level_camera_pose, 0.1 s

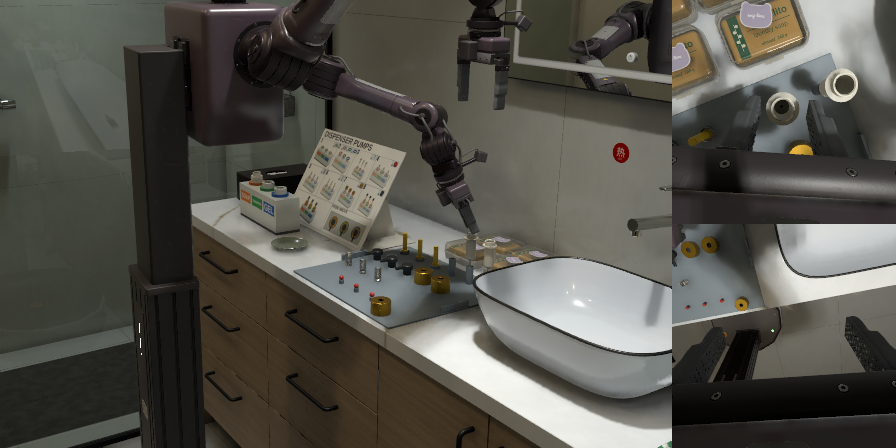R 285 248 1656, 0 100 0, 44 0 -90, 110. L 325 591 1930, 42 91 4, 10 0 -100, 42. Base. Camera 746, 0 29 96, 100 0 0
R571562664500600500544500410110 L581648733542591504510500400042 B500500500

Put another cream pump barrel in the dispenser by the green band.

L582650733542591504510500400019
